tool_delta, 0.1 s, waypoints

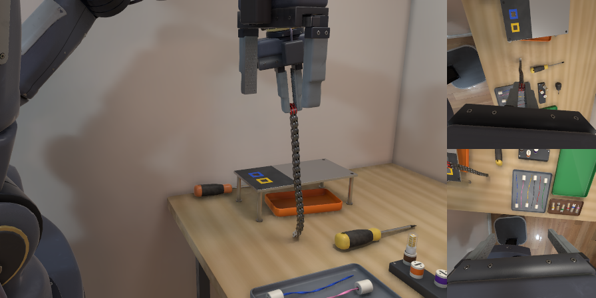R 65 68 482, 0 100 0, 51 0 -86, 110. L 121 124 697, 14 99 6, 98 -15 14, 11. Camera 410, 0 28 96, 100 1 0

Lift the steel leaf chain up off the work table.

R500500500500500500500 L501503479494501527489
